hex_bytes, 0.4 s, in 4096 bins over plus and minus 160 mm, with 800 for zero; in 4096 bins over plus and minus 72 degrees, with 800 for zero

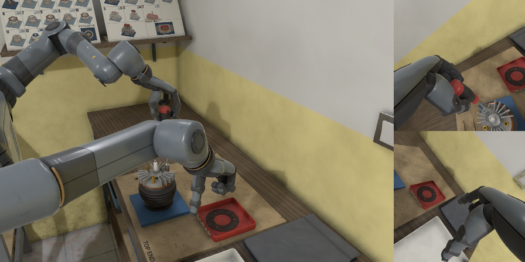R 28 454 599, 0 100 0, 68 0 73, 71, tips 17 -13 122, 29 105 124, 6 43 74, -13 40 66. L -104 389 932, -1 100 -1, -81 -1 -58, 40, tips 17 -19 123, 26 -75 125, 6 -75 124, -13 -40 66. Base. Camera 738, -1 43 90, 100 2 0

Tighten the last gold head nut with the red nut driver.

80080080080080080043B8008008008008008008008008008008008007FD8047FF8037F62E2BB47FE7B48007FA84A80080084E801800800800800800800
